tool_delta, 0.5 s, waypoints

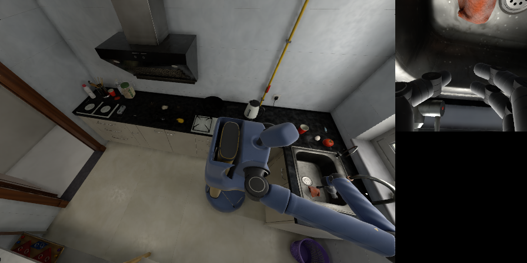R 1101 1280 272, 65 76 -5, 8 0 100, 31, tips 0 -27 176, 15 29 178, -15 26 178. Base. Camera 2133, -3 81 59, 100 4 0

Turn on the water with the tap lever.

R433448473485464488502t500498501i500498500m500502501 B500500500
